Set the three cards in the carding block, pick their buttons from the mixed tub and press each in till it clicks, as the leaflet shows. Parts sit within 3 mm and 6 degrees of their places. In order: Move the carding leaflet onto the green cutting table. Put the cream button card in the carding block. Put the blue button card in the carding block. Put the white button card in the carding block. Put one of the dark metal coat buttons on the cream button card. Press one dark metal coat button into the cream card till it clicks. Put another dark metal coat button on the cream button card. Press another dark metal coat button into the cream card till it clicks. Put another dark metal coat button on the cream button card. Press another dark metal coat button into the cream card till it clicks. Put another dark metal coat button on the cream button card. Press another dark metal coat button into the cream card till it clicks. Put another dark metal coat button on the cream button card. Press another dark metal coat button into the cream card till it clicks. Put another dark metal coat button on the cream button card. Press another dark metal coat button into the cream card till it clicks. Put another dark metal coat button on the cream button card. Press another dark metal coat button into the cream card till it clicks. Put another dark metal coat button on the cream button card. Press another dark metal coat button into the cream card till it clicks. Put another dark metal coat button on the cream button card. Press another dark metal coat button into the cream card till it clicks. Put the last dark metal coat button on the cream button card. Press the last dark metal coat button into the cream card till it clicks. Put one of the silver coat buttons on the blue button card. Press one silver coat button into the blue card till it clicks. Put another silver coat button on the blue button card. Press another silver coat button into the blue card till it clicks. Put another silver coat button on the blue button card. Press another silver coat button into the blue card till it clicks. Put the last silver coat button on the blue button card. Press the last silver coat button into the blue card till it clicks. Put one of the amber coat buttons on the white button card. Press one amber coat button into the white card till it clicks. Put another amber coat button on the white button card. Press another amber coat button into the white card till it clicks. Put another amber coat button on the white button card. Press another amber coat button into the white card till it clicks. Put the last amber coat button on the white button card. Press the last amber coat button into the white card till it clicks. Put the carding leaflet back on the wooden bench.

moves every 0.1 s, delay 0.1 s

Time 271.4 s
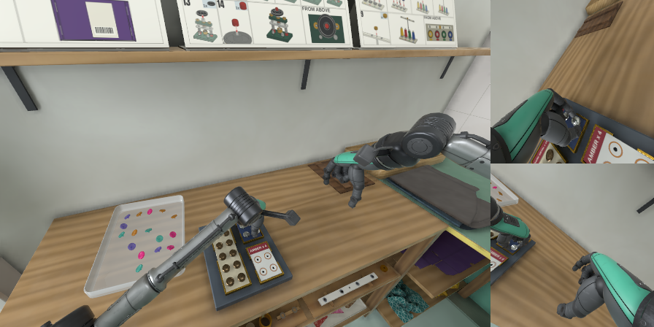C533 R562580344501600499464501593049t515503625i515591625m506543574r490540566l478539560e625549259 L513619345499600501474501403008t515469624i516437625m506457572r490460564l479461558e441592269 E494526

hold
L498501500
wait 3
Lt500499500i500501500
Lt500501500i500501500
Li500499500
Lt500502500i500498500
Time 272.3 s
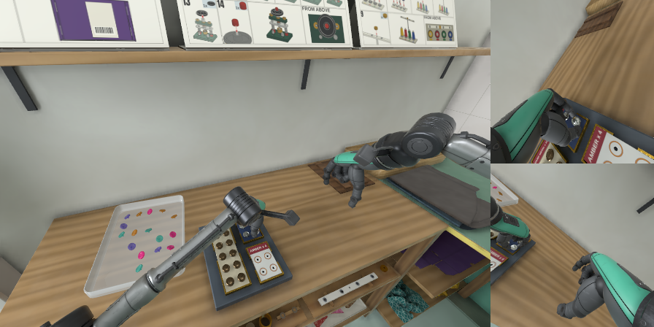C533 R562580344501600499464501593049t515503625i515591625m506543574r490540566l478539560e625549259 L512619345499600501474501403008t515470624i516437626m506457572r490460564l479461558e441592269 E494526

Lt500502500i500497500
Lt500503500i500496500
Lt500504500i499495500
hold
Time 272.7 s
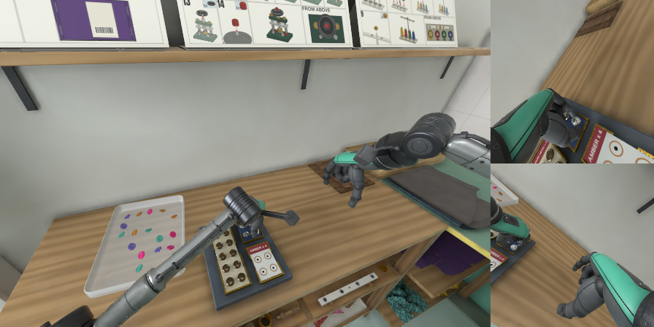C533 R562580344501600499464501593049t515503625i515591625m506543574r490540566l478539560e625549259 L512619345499600501474500403010t515471624i516436625m506457572r490460564l479461558e441592269 E494526

Lt500504500i499496500
hold
Lt501504501i500497501
Lt501504501i500498501
Lt501505501
L500501500500493500500t501505501
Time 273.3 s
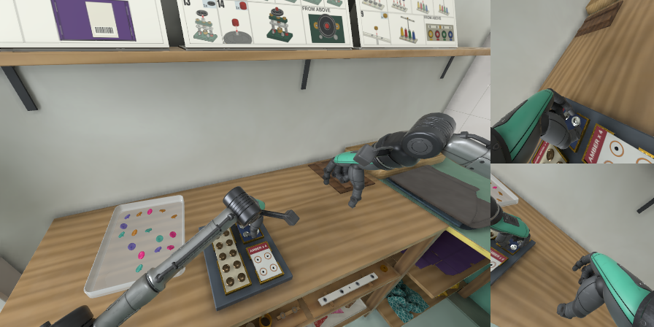C533 R562580344501600499464501593049t515503625i515591625m506543574r490540566l478539560e625549259 L512619345499600501474500403013t515472624i516432625m506457572r490460564l479461558e441592269 E494526

L500501500500480500500i500499500
L500501500499477500500i499500500
L501501499499486500500t502504501
L500502499i499501500
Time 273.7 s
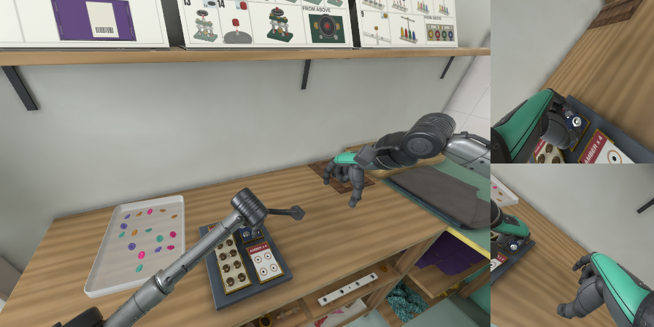C533 R562580344501600499464501593049t515503625i515591625m506543574r490540566l478539560e625549259 L512619345499600501493500400014t513473624i516431626m506457572r490460564l479461558e445592269 E494526

Lt503505501
hold
Lt502498501i499505500m500500502r500500502l500500502
hold
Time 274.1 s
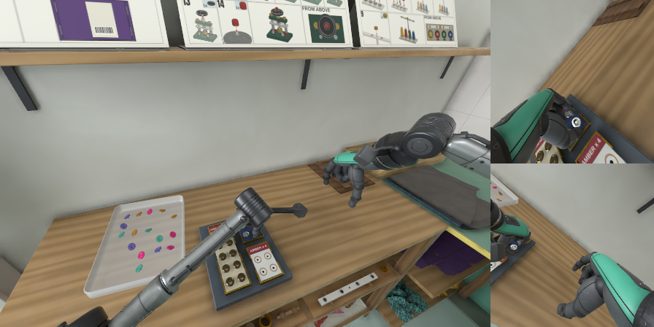C533 R562580344501600499464501593049t515503625i515591625m506543574r490540566l478539560e625549259 L512619345499600500497500400014t514473624i516432626m506457572r490460564l479461558e446592269 E494526

Lt501497501i500506500l500500501
Li500503500
Lt500498499i501504499m500500499r500500499l500500499
Lt500498499i501505499
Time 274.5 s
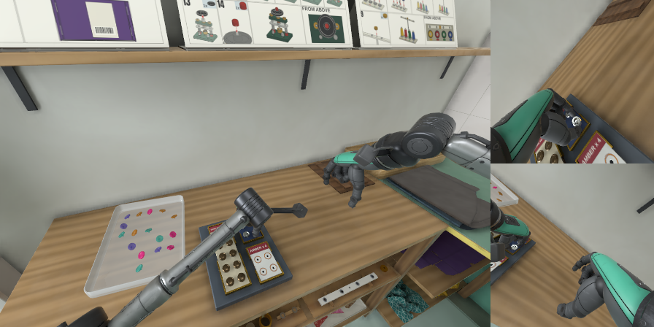C533 R562580344501600499464501593049t515503625i515591625m506543574r490540566l478539560e625549259 L512619345499600501497501400009t515470625i515435626m506457574r490460566l479461560e446592269 E494526

Lt500498499r500500498l500500499
Lm500500499
Lt500499500l501500499
hold
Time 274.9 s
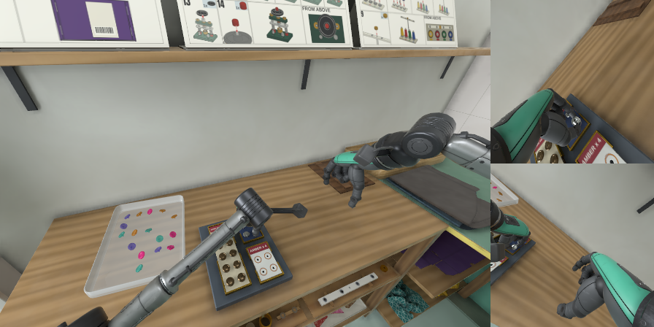C533 R562580344501600499464501593049t515503625i515591625m506543574r490540566l478539560e625549259 L512619345499600501497501400005t515468624i516438626m507457573r490460564l478461559e446592269 E494526

hold
L501502499
L502503499
hold
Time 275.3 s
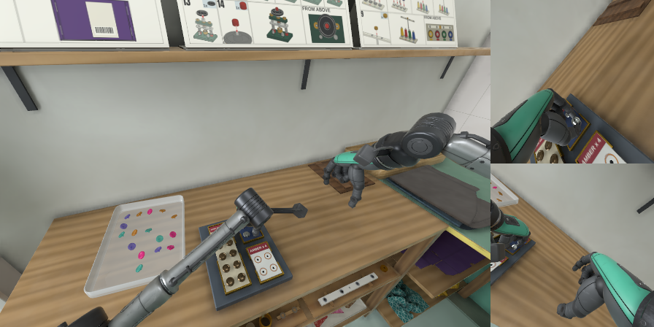C533 R562580344501600499464501593049t515503625i515591625m506543574r490540566l478539560e625549259 L512619345499600501497500400005t515468624i516439625m507457572r490460564l479461558e446592269 E494526

hold
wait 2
Lt500501500
Lt500503500i500497500m500500501r500500501l500500501
Lt500506500i499494500m500500502r500500502
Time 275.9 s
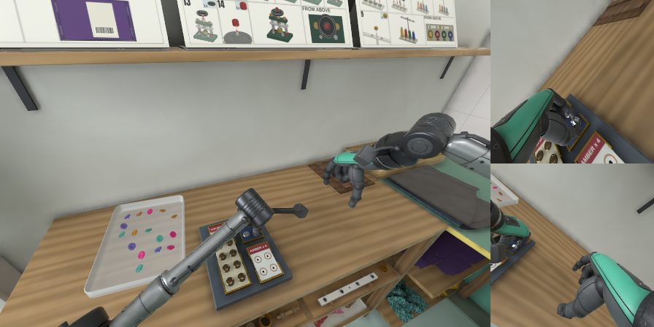C533 R562580344501600499464501593049t515503625i515591625m506543574r490540566l478539560e625549259 L512619345499600501497501400005t515468624i516440625m507457572r490460564l479461558e447592269 E494526

Lt500506500i499493500l500500502
Lt500505501i499492501l500500501
Lt500506501i499492501
Li499492501
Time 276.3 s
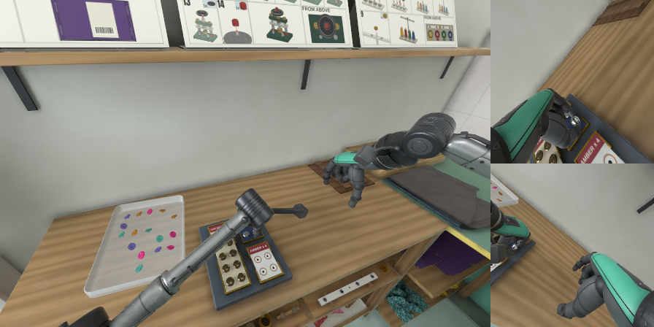C533 R562580344501600499464501593049t515503625i515591625m506543574r490540566l478539560e625549259 L512619345499600500497500400009t515470623i515436625m507457574r490460566l479461560e446592269 E494526

Lt500507501i499493501
L500502499t500508501i499493501
hold
Lt501508502
Lt501509502
L499502499
L498503499t501510502i500497501e496498501
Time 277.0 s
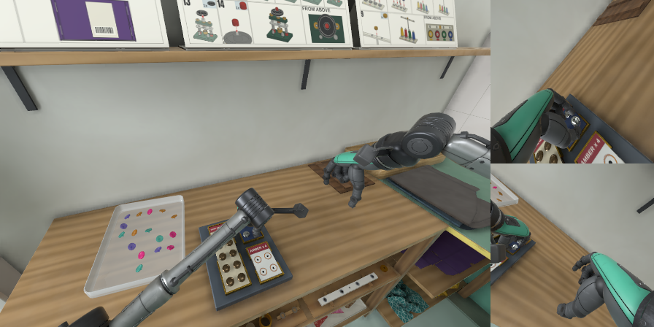C533 R562580344501600499464501593049t515503625i515591625m506543574r490540566l478539560e625549259 L512619345499600501497501400013t515471624i515431625m507457574r490460566l479461560e447592269 E494526

Lt501511502
hold
L499503499i499497501
Lt500512502
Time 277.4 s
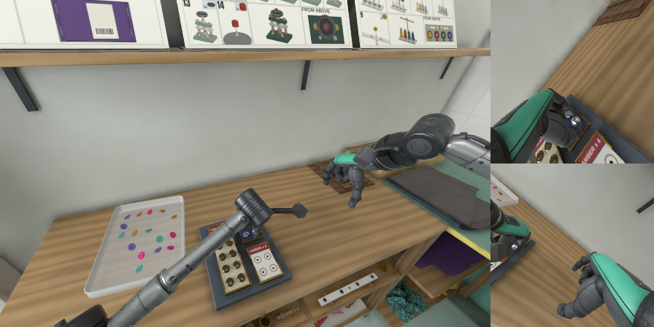C533 R562580344501600499464501593049t515503625i515591625m506543574r490540566l478539560e625549259 L512619346499600501497501400013t515472624i516432626m507457574r490460566l479461560e446592270 E494526

Lt500499501i500505500
Lt500497500i500506499
Lt500495500i500507500
Lt500498499i500505499m500500499l500500499
Lt500498499r500500499
Lt499498500i500504499m500500498
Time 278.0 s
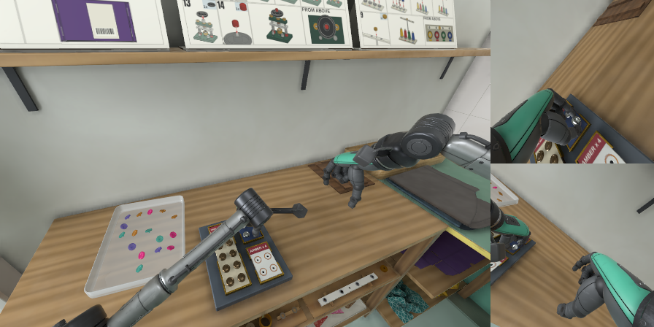C533 R562580344501600499464501593049t515503625i515591625m506543574r490540566l478539560e625549259 L512619346499600501497501400007t515469624i515436626m507457574r490460566l479461559e446592270 E494526

Lr500500498l500500499
Lt500498500
hold
Li500503499
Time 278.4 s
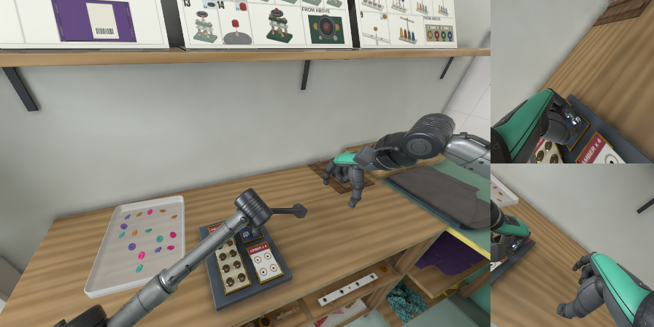C533 R562580344501600499464501593049t515503625i515591625m506543574r490540566l478539560e625549259 L512619346499600501497501400005t515467624i515438626m507457572r491460564l478461558e445592270 E494526

hold
L500503498
L501503497
Li500502500
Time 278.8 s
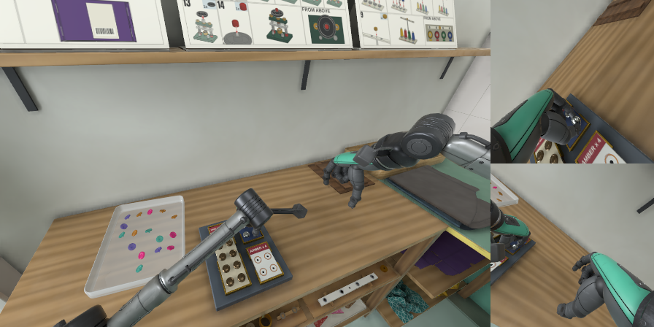C533 R562580344501600499464501593049t515503625i515591625m506543574r490540566l478539560e625549259 L512619345499600501497501400003t515466624i515439625m507457572r491460564l478461558e445592270 E494526

L501503498
hold
hold
hold
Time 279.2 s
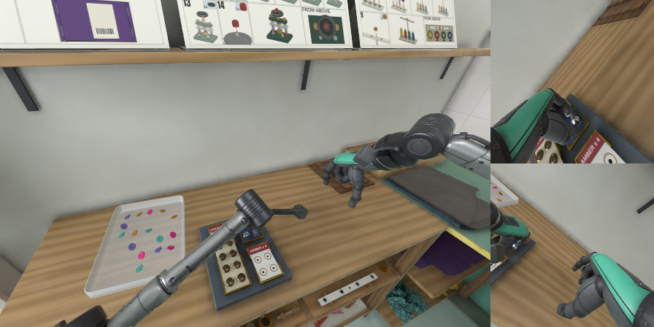C533 R562580344501600499464501593049t515503625i515591625m506543574r490540566l478539560e625549259 L512619345499600501497501400003t515466624i516440625m507457572r491460564l478461558e446592269 E494526

Lt500502500i500499500
Lt500506500i500495500m500500501r500500501l500500501
Lt500508500i500493500m499500502r500500502
Lt500508501i500492501
Lt500507501i499492501l501500501
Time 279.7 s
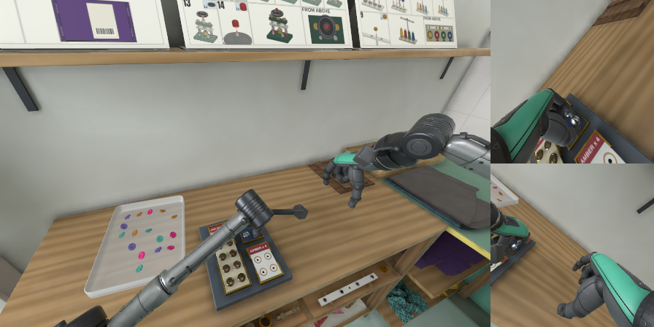C533 R562580344501600499464501593049t515503625i515591625m506543574r490540566l478539560e625549259 L512619345499600501497501400005t515468624i516439625m507457573r491460564l478461558e446592269 E494526

Lt500508501i499492501
Lt499509501i498492501
Lt500510501i498492501
Lt500510502i498493501
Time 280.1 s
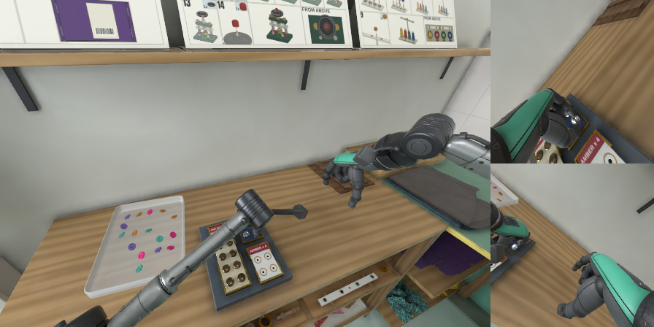C533 R562580344501600499464501593049t515503625i515591625m506543574r490540566l478539560e625549259 L512619345499600501497501400010t515470623i516434625m506457574r491460566l479461560e446592269 E494526

Lt500511502
Lt500511502i499494501
Lt500512502i499495501
hold
L500503499t500513502
L499503500t500514502
Lt501514502
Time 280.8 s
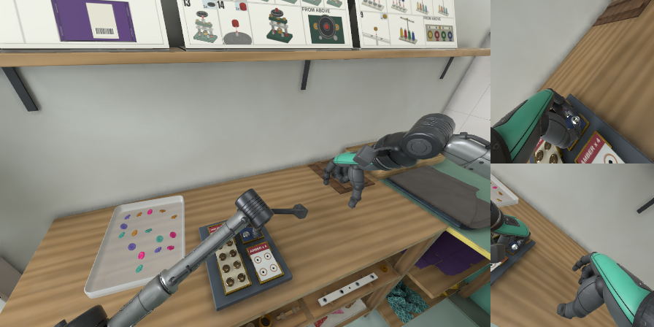C533 R562580344501600499464501593049t515503625i515591625m506543574r490540566l478539560e625549259 L512619345499600501497501400012t515471624i515432625m506457574r491460566l479461560e446592269 E494526

Lt501514502i499495501
Lt501515502
hold
Lt500506502i499500501
Lt500499501i500504500
Lt500497500i500505500
hold
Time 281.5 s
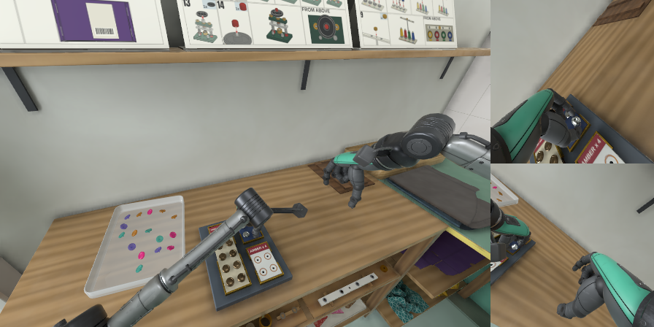C533 R562580344501600499464501593049t515503625i515591625m506543574r490540566l478539560e625549259 L512619346499600501497501400012t515471625i515433626m506457574r491460566l479461560e446592270 E494526

Li500505499m500500499l500500499
L500504499499500501500r499500499
Lt500499500m500500498
Lr500500498l500499499
hold
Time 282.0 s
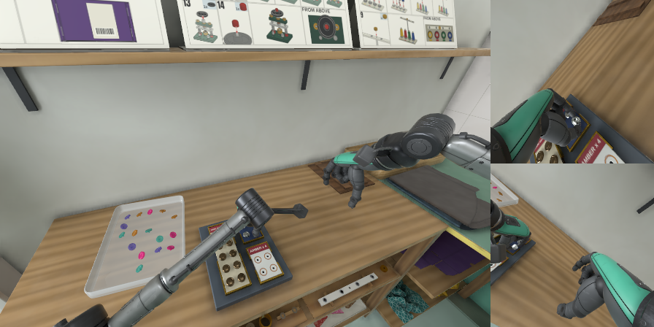C533 R562580344501600499464501593049t515503625i515591625m506543574r490540566l478539560e625549259 L512619346498600501497501400008t515469624i515436625m506457572r490460564l479461558e446592270 E494526

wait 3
L500503498
L500504497499500499500
hold
hold
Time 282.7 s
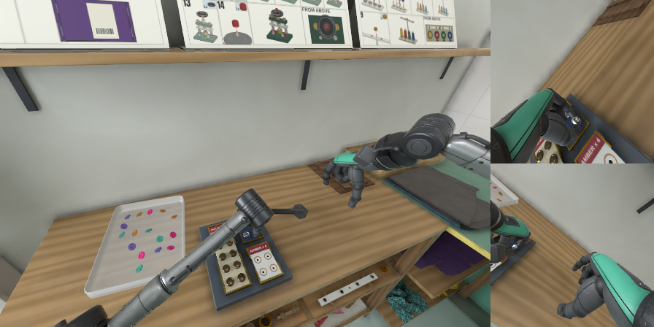C533 R562580344501600499464501593049t515503625i515591625m506543574r490540566l478539560e625549259 L512619345499600501497501400007t515468624i515436625m506457572r490460564l479460558e446592270 E494526

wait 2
L500503498t500503500i500499500m500500501r500500501
Lt500505500i500497500m500500502r500500502l500500501
Lt500505500i500496500
Lt500506500
Lt500506501i500496500l500501501
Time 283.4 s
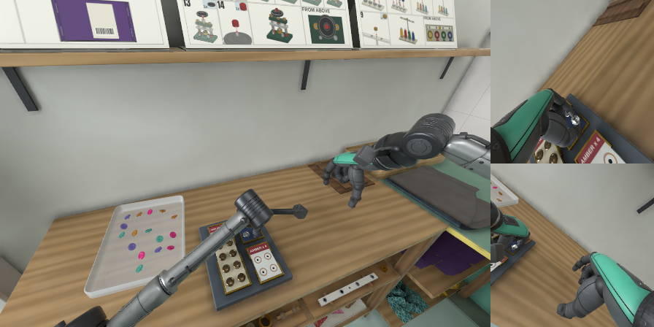C533 R562580344501600499464501593049t515503625i515591625m506543574r490540566l478539560e625549259 L512619345499600501497501400009t515470623i515435625m506457574r490460566l479460559e445592269 E494526

Lt500507501
Lt500508502i499496501
Lt500509502i499496501
hold
Lt500510502
Lt500511502
Li499497501
Lt500512502
Lt500510502
L500502498t501506501i499500500
L500499498i500501500
L500495498499503500500t501507501
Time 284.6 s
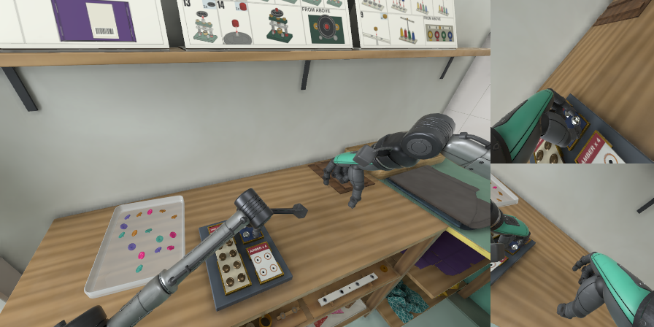C533 R562580344501600499464501593049t515503625i515591625m506543574r490540566l478539560e625549259 L512619345499600500497500400011t515471624i515432626m506457574r490460566l478461560e446592269 E494526

L501491499500508500500t500508501
L501489500500517500500t500501500i500501500
L500492500500526500500t500497500
L500494501500533500500t500496500
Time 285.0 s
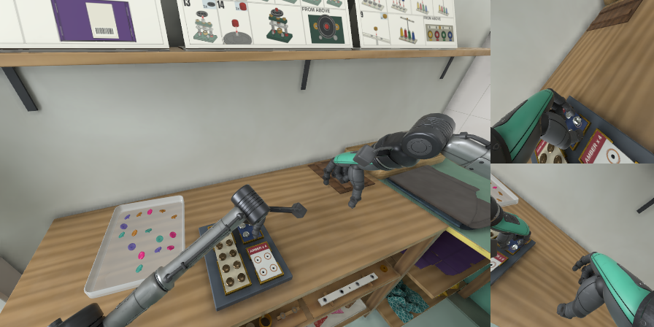C533 R562580344501600499464501593049t515503625i515591625m506543574r490540566l478539560e625549259 L512616345499600500486500401018t515477625i515433626m506457574r490460566l478461560e444591270 E494526

L500496501500535500500
L500496501500536499500
L500496501500536499500
L500497501500537499500
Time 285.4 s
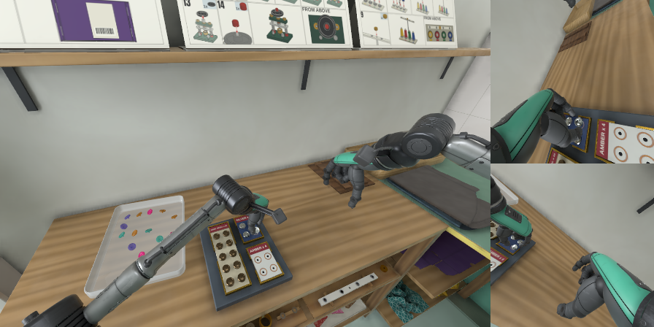C533 R562580344501600499464501593049t515503625i515591625m506543574r490540566l478539560e625549258 L513615345498600500442499419014t515473625i515433626m506457574r490460566l478461560e437588272 E494526

L500498501500537499500
L500500501500536499500
L500501501500536499500
L501502500499536499500
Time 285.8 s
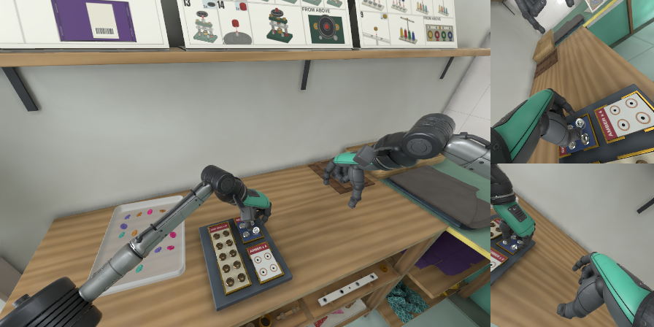C533 R562580344501600499464501593049t515503625i515591625m506543574r490540566l478539560e625549259 L512615346498600501409499458013t515473625i515433626m506457574r490460566l478461560e435583276 E494526

L501501500499535500500
L501501500500529500500
L500500500500521500500
L500500500500512500500
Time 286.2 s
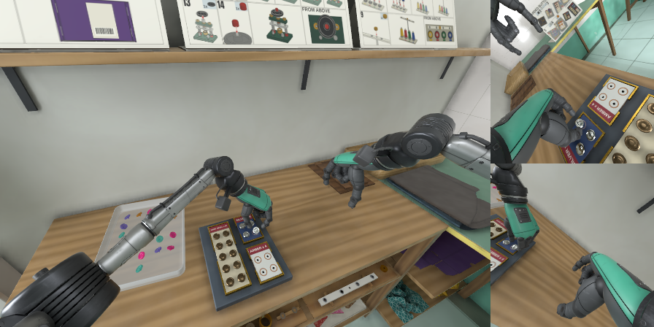C533 R562580344501600499464501593049t515503625i515591625m506543574r490540566l478539560e625549258 L513615346498600500400498504013t515473625i515433626m506457574r490460566l478461560e442576282 E494526

L500500500500505500500
L500500500
hold
hold
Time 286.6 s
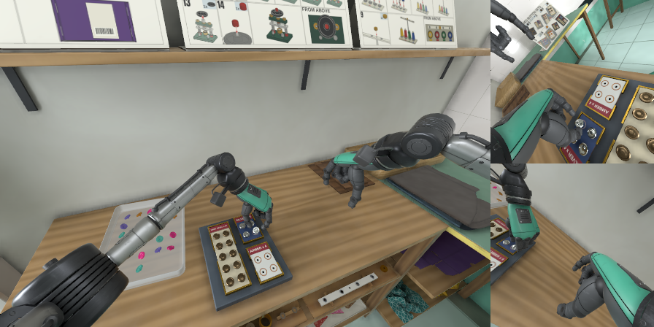C533 R562580344501600499464501593049t515503625i515591625m506543574r490540566l478539560e625549259 L512615346499600500401499515013t515473625i515433626m506457574r490460566l478461560e444574284 E494526

L499501500500495500500
L499501502500487500500
L499504502501485500500
L499506502501488500500
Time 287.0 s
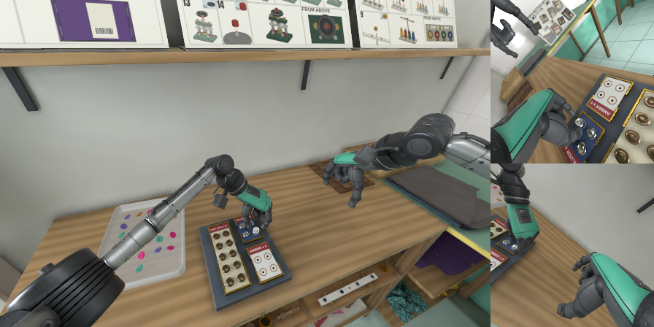C533 R562580344501600499464501593049t515503625i515591625m506543574r490540566l478539560e625549259 L512616346499600500400499504013t515473625i515433626m506457574r490460566l478461560e443575283 E494526

L499509500500493500500
L500508500
L500506500
hold
